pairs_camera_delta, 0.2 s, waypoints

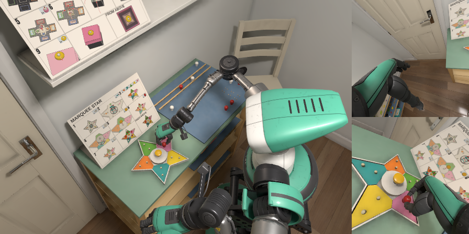R -62 133 1317, -1 62 78, -99 10 -9, 7, tips 14 31 124, 16 61 125, 7 45 63, -10 43 56, -22 42 51. L -20 294 701, 0 62 78, 100 3 -3, 96, tips 15 12 123, 21 -106 124, 4 -106 125, -13 -107 122, -28 -104 102. Base. Camera 1158, 0 -62 -78

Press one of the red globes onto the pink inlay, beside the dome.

R: position x=+0 y=+1 z=+1 grip=-7 thumb thumb_x=+2 thumb_y=+17 thumb_z=-6 index index_x=+3 index_y=-17 index_z=-7 middle middle_x=+0 middle_y=+0 middle_z=+0 ring ring_x=+0 ring_y=+0 ring_z=+1 little little_x=+0 little_y=+0 little_z=+0 | L: position x=+0 y=+0 z=+0 | base forward=+0 left=+0 turn_left=+0.0
